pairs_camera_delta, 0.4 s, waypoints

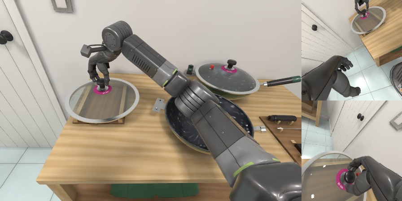R -203 -83 607, -7 77 64, -78 -43 44, 43, tips 13 17 124, 29 73 126, 8 77 126, -10 42 62, -22 41 56. L -404 111 230, -2 91 42, 18 41 -89, 67, tips 15 -6 124, 21 -88 126, 4 -87 125, -12 -88 122, -27 -87 110. Base. Head -30 33. Camera 460, 7 -77 -64

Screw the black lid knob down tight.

R: position x=+0 y=+0 z=+0 grip=-25 thumb thumb_x=-4 thumb_y=+15 thumb_z=-1 index index_x=+0 index_y=-13 index_z=-1 middle middle_x=+5 middle_y=-9 middle_z=-1 ring ring_x=+0 ring_y=+0 ring_z=+0 little little_x=+1 little_y=+0 little_z=-1 | L: position x=+0 y=+0 z=+0 grip=-1 thumb thumb_x=+0 thumb_y=-1 thumb_z=+0 index index_x=+0 index_y=-1 index_z=+0 middle middle_x=+0 middle_y=+0 middle_z=+0 little little_x=-1 little_y=-3 little_z=-2 | base forward=+0 left=+0 turn_left=+0.0
